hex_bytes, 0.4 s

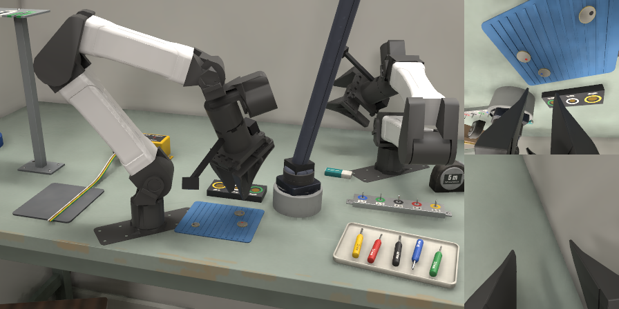R 255 386 1342, -54 52 66, 39 -54 75, 75. L 11 469 947, 32 90 31, -67 -1 74, 36. Camera 1368, 0 38 92, 100 0 0

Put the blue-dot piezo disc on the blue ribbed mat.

8008008008008008000007968015208218057FC858
